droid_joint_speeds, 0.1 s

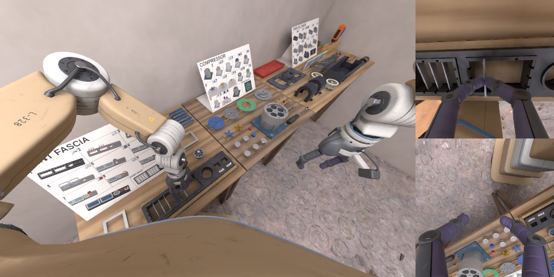R joints 113 51 -103 134 -84 13 77, 293 -303 252, 0 0 -100, -9 100 0, 50, tips 0 -34 146, 0 33 147. L joints 90 5 -127 111 -53 -7 -36, 245 121 58, -10 -1 -99, 67 -74 -6, 0, tips 0 7 145, 0 -7 146. Torso joints 605. Base. Camera 89 4 645, 58 5 -81, 8 -100 0

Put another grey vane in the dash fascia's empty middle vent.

[-0.03, 0.00, -0.01, 0.00, 0.01, -0.04, 0.00, 0.61, 0.000, 0.000, 0.000, 0.000, 0.000, 0.000, -0.17, 0.03, 0.04, -0.13, -0.06, -0.08, -0.12, 1.00, 0.000, 0.052, 0.016, 0.000, -0.066, 0.026, 0.010, 0.000, 0.000, 0.00]
